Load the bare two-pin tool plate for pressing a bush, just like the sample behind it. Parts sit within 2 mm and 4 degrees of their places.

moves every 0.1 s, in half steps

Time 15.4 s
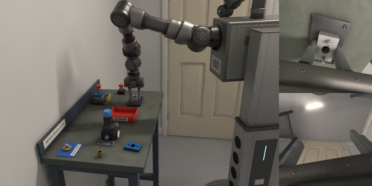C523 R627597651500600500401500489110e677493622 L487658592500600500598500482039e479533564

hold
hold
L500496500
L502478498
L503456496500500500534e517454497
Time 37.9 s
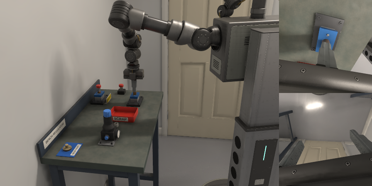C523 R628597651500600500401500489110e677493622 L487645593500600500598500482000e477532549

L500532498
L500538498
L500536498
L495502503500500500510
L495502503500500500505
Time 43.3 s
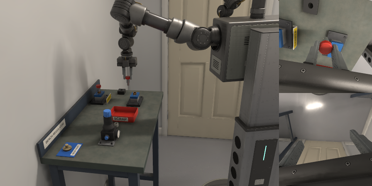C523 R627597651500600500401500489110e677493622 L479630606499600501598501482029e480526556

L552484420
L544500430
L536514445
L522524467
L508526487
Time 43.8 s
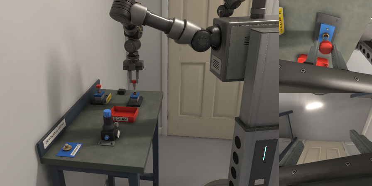C523 R627597651500600500401500489110e677493622 L487632592500600500598500482029e480525544

L500520498
hold
hold
hold
hold
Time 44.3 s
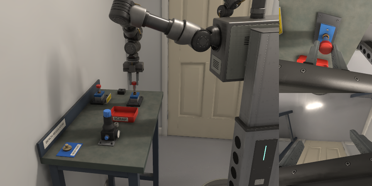C523 R627597651500600500401500489110e677493622 L487634592500600500598500482029e479527544

hold
L502504500
L502508500
L502514500
L502516500
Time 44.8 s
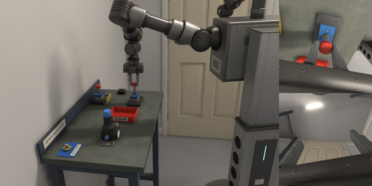C523 R627597651500600500401500489110e677493622 L487636592500600500598500482029e479529544

L502520500
L502522500
L502520500
L500514498
L500506498
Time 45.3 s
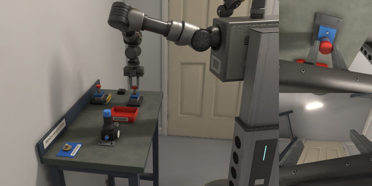C523 R627597651500600500401500489110e677493622 L487641592500600500598500482029e477533545

hold
L502500500
hold
hold
L500500500500500500517
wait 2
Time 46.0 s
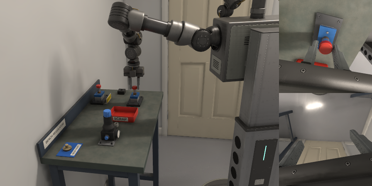C523 R627597651500600500401500489110e677493622 L488641592500600500598500482041e477533546

hold
L502490500
L502470500
L504444501
L508422499
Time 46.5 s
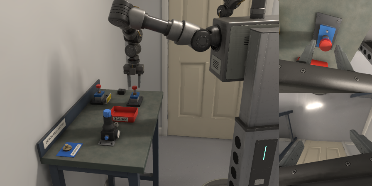C523 R627597651500600500401500489110e677493622 L488636593500600500598500482046e479529545

L520414499
L535420500
L540436501
L536454502
L524474502
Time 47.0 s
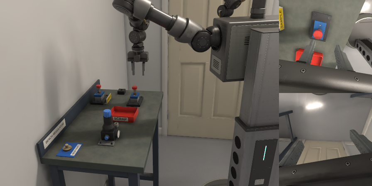C523 R628597651500600500401500489110e677493622 L495619593499600500598501482046e485515542

L512490500
hold
hold
hold
hold
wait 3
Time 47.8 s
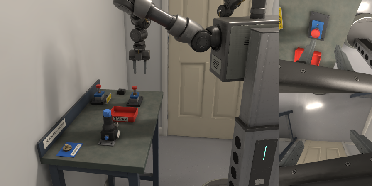C523 R627597651500600500401500489110e677493622 L496618593500600500598500482046e486514542

L500498500
hold
hold
hold
hold
hold
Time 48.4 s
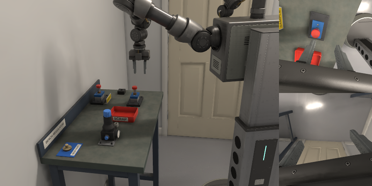C523 R627597651500600500401500489110e677493622 L496617593500600500598500482046e486514542

hold
hold
hold
hold
hold
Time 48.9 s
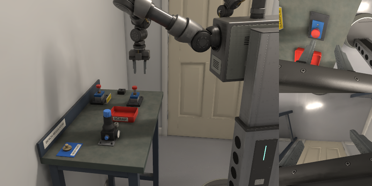C523 R627597651500600500401500489110e677493622 L496617593500600500598500482046e486514542

done
